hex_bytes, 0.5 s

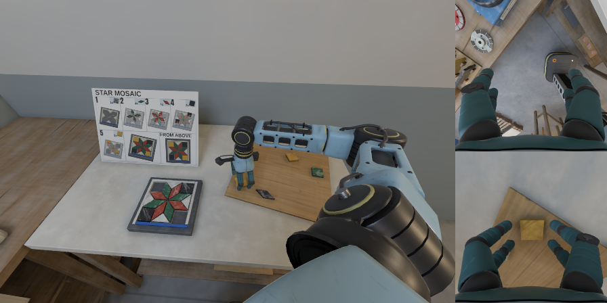R 51 543 415, 0 100 0, -22 0 97, 57, tips 18 -37 131, 19 36 131, -19 37 131, -19 -37 131. L -531 285 -132, 0 100 0, 77 0 64, 112, tips 19 66 131, 19 -66 131, -19 -66 131, -19 66 131. Base. Head -40 44. Camera 1443, 0 70 72, 100 0 0

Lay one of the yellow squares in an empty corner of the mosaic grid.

7EE82B87180080080096C8008418008007C17FF8007BF801800849804800800800800800800000800800800800800800800800800800800800800800800800800
